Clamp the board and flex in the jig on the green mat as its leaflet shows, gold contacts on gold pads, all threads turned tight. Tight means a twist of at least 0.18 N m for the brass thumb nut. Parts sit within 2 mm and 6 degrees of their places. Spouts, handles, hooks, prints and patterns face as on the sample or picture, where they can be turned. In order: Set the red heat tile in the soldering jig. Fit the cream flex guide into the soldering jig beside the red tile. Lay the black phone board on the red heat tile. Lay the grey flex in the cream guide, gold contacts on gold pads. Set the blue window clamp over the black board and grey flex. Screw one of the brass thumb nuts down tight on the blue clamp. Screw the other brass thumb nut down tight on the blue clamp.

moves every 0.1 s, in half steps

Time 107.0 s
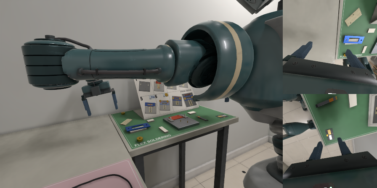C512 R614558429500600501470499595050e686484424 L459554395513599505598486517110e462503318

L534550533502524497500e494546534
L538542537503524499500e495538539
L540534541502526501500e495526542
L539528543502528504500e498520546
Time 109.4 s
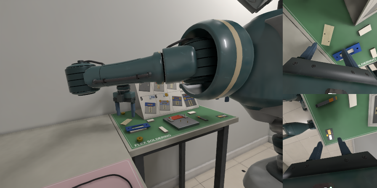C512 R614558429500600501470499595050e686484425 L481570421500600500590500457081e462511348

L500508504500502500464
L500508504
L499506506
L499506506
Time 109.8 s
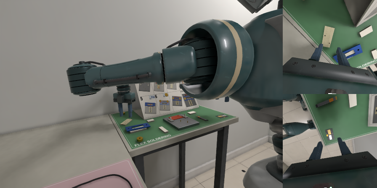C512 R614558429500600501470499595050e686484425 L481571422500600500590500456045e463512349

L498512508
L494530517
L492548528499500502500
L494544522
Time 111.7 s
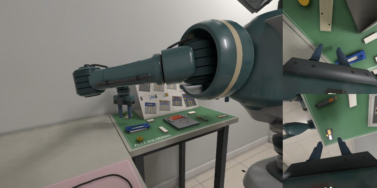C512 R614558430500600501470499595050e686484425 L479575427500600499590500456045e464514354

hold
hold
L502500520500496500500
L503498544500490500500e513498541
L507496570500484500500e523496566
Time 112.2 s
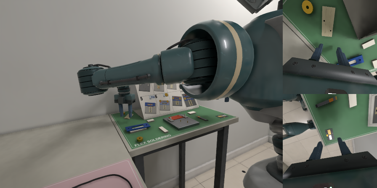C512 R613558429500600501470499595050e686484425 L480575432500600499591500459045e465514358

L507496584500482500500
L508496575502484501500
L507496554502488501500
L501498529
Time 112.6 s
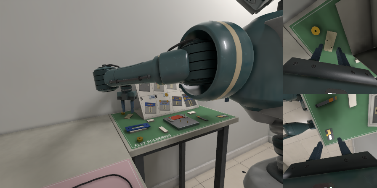C512 R614558430500600501470499595050e686484424 L481574448500600500596500471045e472514372

L499500509500498500500
hold
hold
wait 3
L498518499
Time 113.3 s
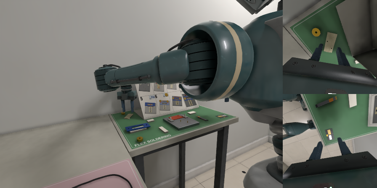C512 R614558430500600501470499595050e686484424 L481574448500600500596500471045e473514374

L498536499
L500538500
L501528503
L500516500
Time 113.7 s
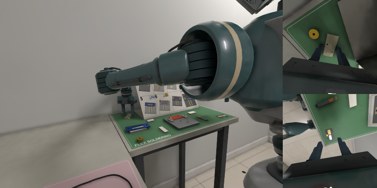C512 R614558430500600501470499595050e686484424 L481582448500600499596500471045e474517374

L500506500
hold
hold
L500500500500500500497
hold
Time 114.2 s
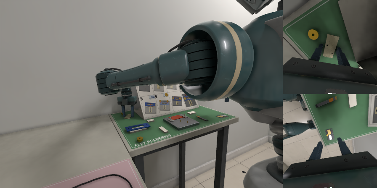C512 R614558430500600501470499595050e686484424 L481582448500600500596500471043e474518374

L500500500500500500497
hold
L500498500500500500497
hold
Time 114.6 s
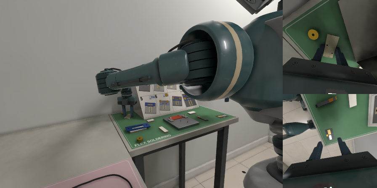C512 R614558430500600501470499595050e686484424 L481582448500600500596500471037e474518374

L500500500502500501497
hold
L500500500500500500497
L500500500
hold
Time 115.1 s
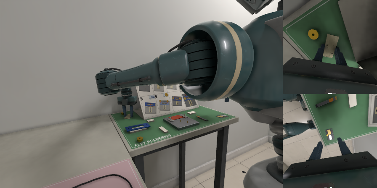C512 R614558430500600501470499595050e686484424 L481582448500600500596500471033e473518374

hold
L500480500
L499460497
L502448482
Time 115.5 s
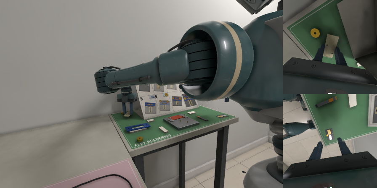C512 R614558430500600501470499595050e686484424 L481577448500600500596501471033e473516373

L505448461
L509466428
L518488401500498500500e460488412
L542502397498490499500e467488416
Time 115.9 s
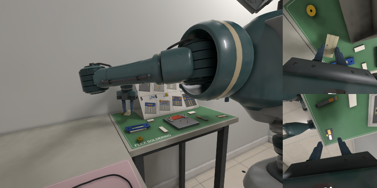C512 R613558430500600501470499595050e686484425 L484570431499600501596501473033e466513360

L570504409498482499500
L596502439498476499500
L612502466498470499500
L623502479498468499500
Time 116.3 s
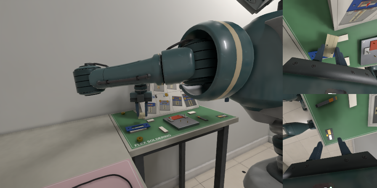C512 R614558429500600501470499595050e686484425 L503571419500600500599500489033e464513354

L622502481500466500500
L622500481500466500500e527514563
L624500482500466500500e535514573
L621500483500466500500e545514579
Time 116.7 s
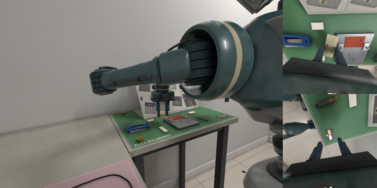C512 R614558430500600501470499595050e686484425 L533571415499600500598501517033e470516369

L618502483501466498500e554516580
L608506484501470498500
L593512486500474500500
L556524492498484499500
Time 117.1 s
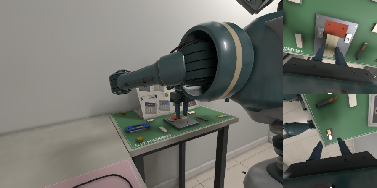C512 R614558430500600501470499595050e686484424 L555573411499600500593501537033e483520385

L521530496
L503520499501498498500
hold
hold
hold
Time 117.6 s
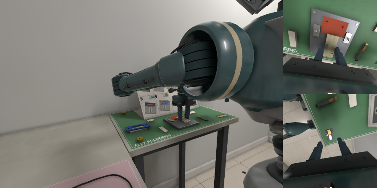C512 R614558430500600501470499595050e686484424 L556576411500600500592500539033e485523386

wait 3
L499500497
L497500493499500497500
L499502494
L499506497
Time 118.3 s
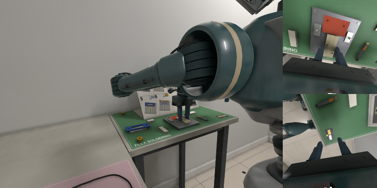C512 R613558430500600501470499595050e686484424 L556576410501600500592499539033e484523385

L500512500
L500516500
L500510500
hold
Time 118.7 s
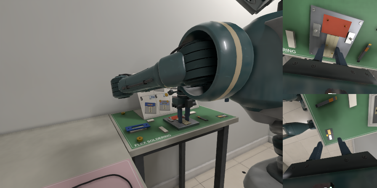C512 R614558430500600501470499595050e686484424 L556578410501600500592499539033e484524385

hold
hold
hold
L500502500500500500509
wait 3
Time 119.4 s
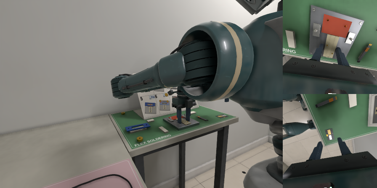C512 R614558430500600501470499595050e686484424 L556579410501600500592499539042e484525385

hold
hold
R500516500500500500475 L500484500
R500534500 L497464501500504500500
R500556500 L480456497500516500500
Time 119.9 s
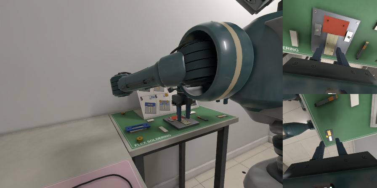C512 R614563430500600501470499595032e685486425 L555574410501600500593499536042e484523385

R500568500 L459456494500532500500
R500562500e487524513 L433466487500552500500
R499542502 L413478484500566500500
R498520499 L404482481500572500500
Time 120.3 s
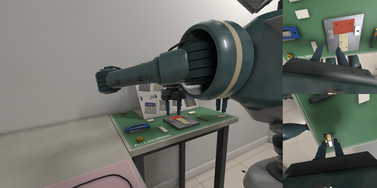C512 R613575430500600501470499595025e683491428 L539567407501600500600499496042e474516374

R500506500 L403482483499576502500
L404482484499576502500
L403482483500576500500
L404482481500576500500
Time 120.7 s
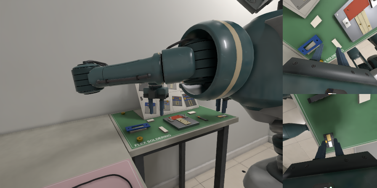C512 R614575430500600501470499595025e683492428 L518563404501600500582499443042e464512354

L401482482500578500500
L404484484500576500500
L412484486500570500500
L435488488500552500500
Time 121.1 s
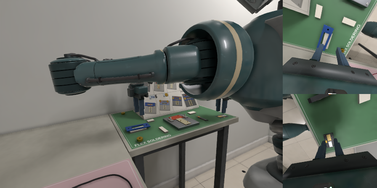C512 R613575430500600501470499595025e683492428 L498559400501600500542500409042e461508335

L459492491500534500500
L480496497499518502500
hold
hold
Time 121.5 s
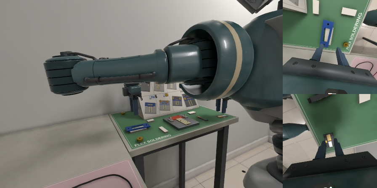C512 R614575430500600501470499595025e683492428 L494559399501600500531499405042e461507332

hold
R499514497
R500530496
R499532497
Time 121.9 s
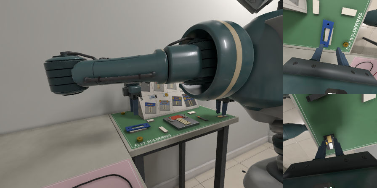C512 R614579429500600501469499595025e682493429 L494559400501600500531499405042e461507332

R500524500
R500514500
hold
R500502500
hold
R500502500500500500497
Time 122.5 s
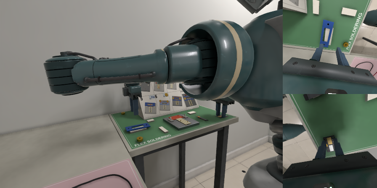C512 R613581429500600501469499595025e682495429 L494559399501600500531499405042e461507332

R500502500500500500496
hold
R502502501500500500497
hold
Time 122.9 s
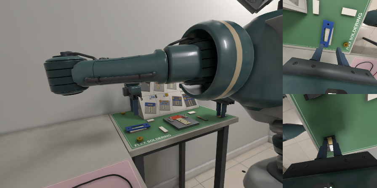C512 R613581429500600501469499595018e682495429 L494559399501600500531499405042e461507332

R500502500500500500497
hold
R500502500500500500497
hold
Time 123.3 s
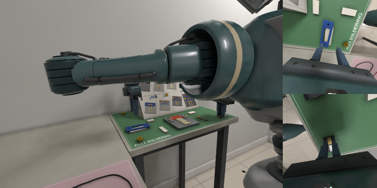C512 R614581429501600501469499595013e681495429 L494559399501600500531499405042e461507332

R500502500500500500497
hold
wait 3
R500482500
R497462501
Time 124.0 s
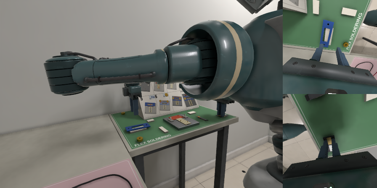C512 R614579429501600501469499595013e682495429 L494559400501600500531499405042e461507332

R486444501
R469440497e480464502
R437460496500498500500e442472518
R404488495500496500500e406490531
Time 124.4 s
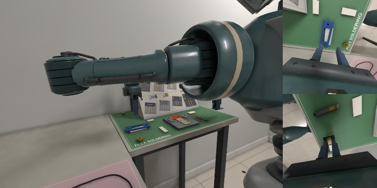C512 R603569429500600501468499595013e676488430 L494558399501600500531500405042e461507332

R387500494500496500500e387502532
R380502492500496500500e385508523 L498502499
R380500492500496500500e384510513
R380500492499496502500e386512503
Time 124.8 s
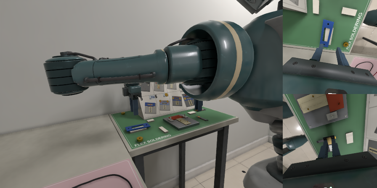C512 R577569427501600501466500594013e650490435 L494559399501600500531499405042e461507332

R378500493499496502500e385514493
R379502494502494501500
R391506494
R407512495501496503500
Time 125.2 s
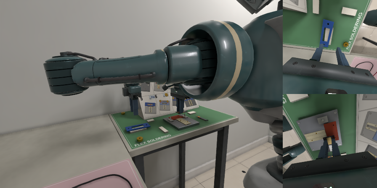C512 R552570425501600501463499593013e626494432 L494559399501600500531499405042e461507332

R443522498
R478528501
R498520503
R501506503500500500500
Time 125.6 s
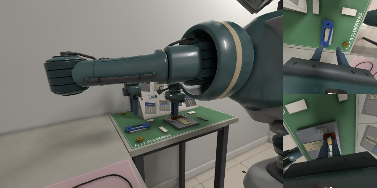C512 R547574425500600501462499592013e618498430 L494559399501600500531499405042e461507332

hold
hold
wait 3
R500506500
R500510500
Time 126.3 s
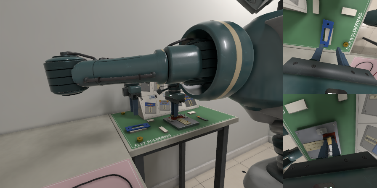C512 R547574425500600501462499592013e618498430 L494559399501600500531499405042e461507332

R500514500
R500514500
R500510500
hold
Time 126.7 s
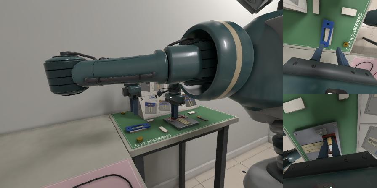C512 R547577425500600501462499592013e618500430 L494559399501600500531499405042e461507332

hold
hold
hold
R500502500500500500505
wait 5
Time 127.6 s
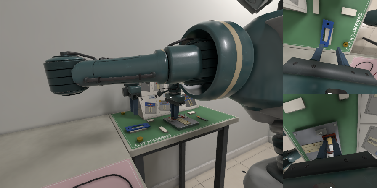C512 R547577425500600501462499592018e618500430 L494559399501600500531499405042e461507332

R500482500
R504466500502506501500
R522462495500524500500
R542470488500546500500
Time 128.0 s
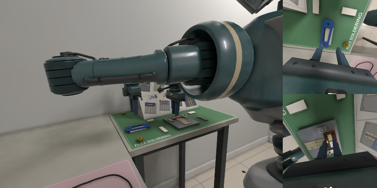C512 R549571425500600501469499595018e621496431 L494559399501600500531499405042e461507332

R562484484500568500500
R574496482498582499500
R578500480498586499500e560466509
R579500478500588500500
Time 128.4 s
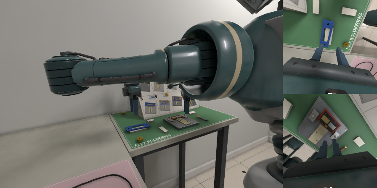C512 R564569421500600501526499596018e633489433 L494559399501600500531499405042e461507332

R579500478500588500500
R580500481498588499500
R575500480498584499500
R567502482500576500500
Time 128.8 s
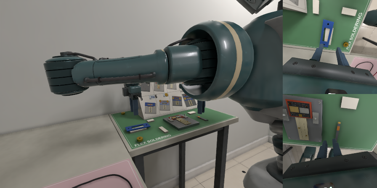C512 R581569416500600501580499560018e647483434 L494559399501600500531499405042e461507331

R545514488501550498500
R523526493499526497500
R508520498498510499500
R502508501
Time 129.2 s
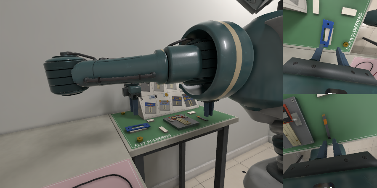C512 R588573415500600501592499539018e651484434 L494559399501600500531499405042e461507331

hold
hold
hold
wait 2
R498514499500500500503
